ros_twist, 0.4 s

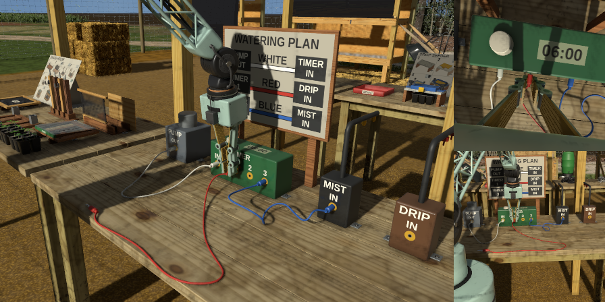R 437 -874 71, 9 -10 -99, -79 -61 -1, 13. Base. Camera -683 -699 538, 93 -14 -34, -14 -99 1

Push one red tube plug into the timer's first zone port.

twist: {linear: {x: 0.016, y: -0.019, z: 0.002}, angular: {x: -0.02, y: 0.00, z: 0.00}}
gripper: {position: 0.000}
cmd_vel: {linear: {x: 0.000, y: 0.000}, angular: {z: 0.000}}
